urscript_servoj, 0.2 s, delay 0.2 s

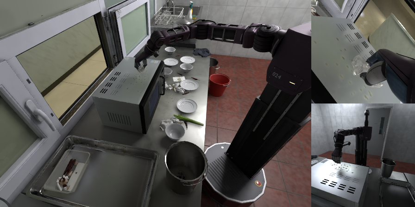R joints 69 75 -68 74 65 -57 34, 522 -533 1098, 0 0 -100, 87 -50 0, 0, tips 12 41 99, 15 49 105, 3 47 103, -11 46 102, -23 48 92. Torso joints 801. Camera 838 212 1598, -34 -64 -69, -87 49 -2
servoj([1.1987, 1.3093, -1.1950, 1.2882, 1.1337, -0.9992, 0.5880])
rq_move(255)
set_thumb([0.012, 0.041, 0.099])
set_index([0.015, 0.049, 0.105])
set_middle([0.003, 0.047, 0.103])
set_ring([-0.011, 0.046, 0.102])
set_little([-0.023, 0.048, 0.092])
set_torso([0.801])

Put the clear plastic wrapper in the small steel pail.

servoj([1.2580, 1.3137, -1.1591, 1.2959, 1.1422, -1.0900, 0.5517])
set_thumb([0.017, 0.060, 0.088])
set_index([0.017, 0.029, 0.096])
set_middle([0.004, 0.040, 0.101])
set_ring([-0.011, 0.044, 0.102])
set_little([-0.023, 0.045, 0.092])
